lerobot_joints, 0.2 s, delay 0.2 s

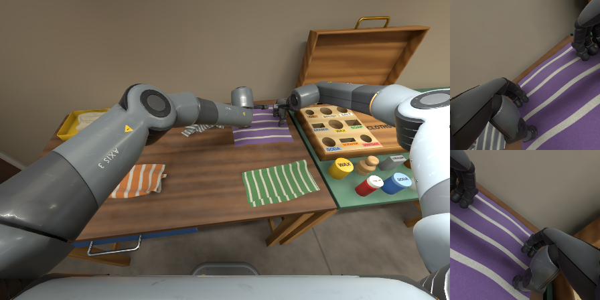R joints 80 49 -107 50 -76 27 -164, 743 -252 866, 0 -1 -100, 100 4 0, 50, tips 17 13 123, 27 80 124, 6 80 124, -16 80 121. L joints 91 8 -117 51 73 -44 89, 728 -65 869, 1 -1 -100, -99 -10 0, 50, tips 17 -13 123, 27 -80 124, 6 -80 124, -16 -80 121. Torso joints 669. Base. Head 0 52. Camera 126 0 1417, 62 0 -79, 0 -100 0
{"right_j1.pos": 79.7, "right_j2.pos": 49.2, "right_j3.pos": -106.8, "right_j4.pos": 50.3, "right_j5.pos": -75.6, "right_j6.pos": 26.7, "right_j7.pos": -163.6, "right_grip.pos": 52, "right_thumb_x.pos": 16.7, "right_thumb_y.pos": 13.2, "right_thumb_z.pos": 123.2, "right_index_x.pos": 26.5, "right_index_y.pos": 79.6, "right_index_z.pos": 124.4, "right_middle_x.pos": 5.6, "right_middle_y.pos": 79.9, "right_middle_z.pos": 124.2, "right_ring_x.pos": -15.6, "right_ring_y.pos": 80.2, "right_ring_z.pos": 121.0, "left_j1.pos": 91.3, "left_j2.pos": 7.7, "left_j3.pos": -117.1, "left_j4.pos": 51.1, "left_j5.pos": 73.3, "left_j6.pos": -44.0, "left_j7.pos": 89.0, "left_grip.pos": 52, "left_thumb_x.pos": 16.7, "left_thumb_y.pos": -13.3, "left_thumb_z.pos": 123.4, "left_index_x.pos": 26.6, "left_index_y.pos": -80.0, "left_index_z.pos": 124.3, "left_middle_x.pos": 5.6, "left_middle_y.pos": -80.2, "left_middle_z.pos": 124.2, "left_ring_x.pos": -15.6, "left_ring_y.pos": -80.2, "left_ring_z.pos": 120.6, "t1.pos": 669.5, "forward.pos": 0.0, "left.pos": 0.0, "turn_left.pos": 0.0, "pan.pos": 0.1, "tilt.pos": 52.0}

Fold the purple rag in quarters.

{"right_j1.pos": 79.1, "right_j2.pos": 48.7, "right_j3.pos": -106.6, "right_j4.pos": 49.5, "right_j5.pos": -75.3, "right_j6.pos": 26.6, "right_j7.pos": -164.1, "right_grip.pos": 52, "right_thumb_x.pos": 16.5, "right_thumb_y.pos": 13.2, "right_thumb_z.pos": 124.1, "right_index_x.pos": 26.6, "right_index_y.pos": 80.0, "right_index_z.pos": 124.4, "right_middle_x.pos": 5.6, "right_middle_y.pos": 80.0, "right_middle_z.pos": 125.2, "right_ring_x.pos": -15.7, "right_ring_y.pos": 80.4, "right_ring_z.pos": 121.1, "left_j1.pos": 90.5, "left_j2.pos": 6.8, "left_j3.pos": -117.1, "left_j4.pos": 49.4, "left_j5.pos": 73.4, "left_j6.pos": -43.7, "left_j7.pos": 88.4, "left_grip.pos": 53, "left_thumb_x.pos": 16.8, "left_thumb_y.pos": -13.0, "left_thumb_z.pos": 123.4, "left_index_x.pos": 26.6, "left_index_y.pos": -80.1, "left_index_z.pos": 124.3, "left_middle_x.pos": 5.6, "left_middle_y.pos": -80.2, "left_middle_z.pos": 124.2, "left_ring_x.pos": -15.7, "left_ring_y.pos": -80.3, "left_ring_z.pos": 120.7, "t1.pos": 669.3, "forward.pos": 0.1, "left.pos": 0.0, "turn_left.pos": 0.0, "pan.pos": 0.2, "tilt.pos": 51.9}
